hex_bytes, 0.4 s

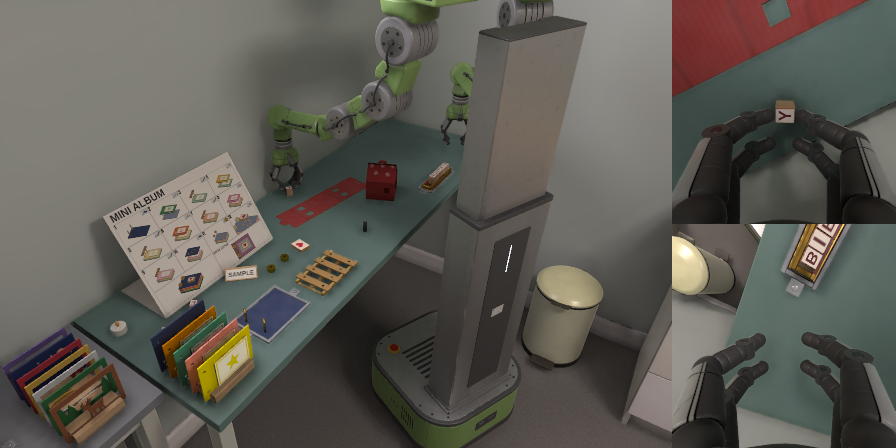R 445 835 1784, 0 100 0, -99 0 13, 39, tips 18 -28 147, 18 28 147, -18 27 146, -18 -27 146. L -194 890 1558, 0 100 0, -93 0 -36, 22, tips 18 20 145, 18 -18 145, -18 -17 145, -18 18 145. Base. Camera 925, -1 56 83, 100 2 0

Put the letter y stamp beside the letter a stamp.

800800800800800800B038008008008008008008008008008008008008017FF825800800800C6F8007D77F780082A8018008227FE8007E57F6800800800
